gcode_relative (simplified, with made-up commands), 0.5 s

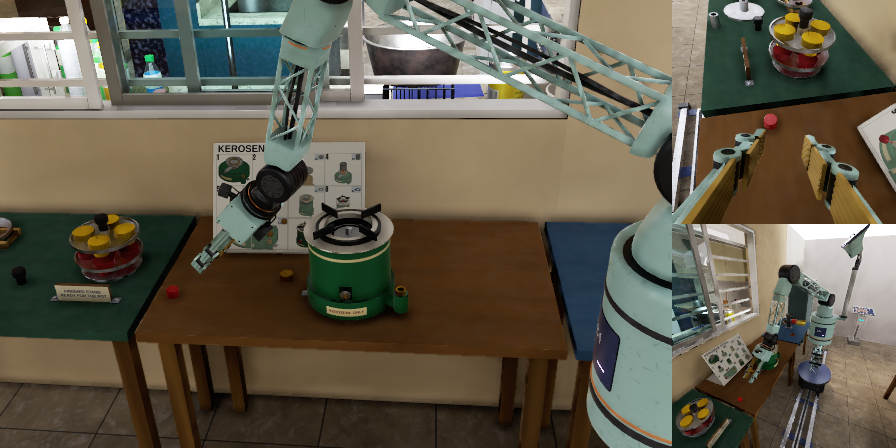R 955 -397 123, 63 -23 -74, -34 -94 0, 54. Base. Camera 439 1021 1041, 13 -86 -50, -99 -12 -5

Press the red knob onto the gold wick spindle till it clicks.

G91 G1 X52.3 Y6.4 Z-35.1 A0.1 B1.3 C3.7 S54.0
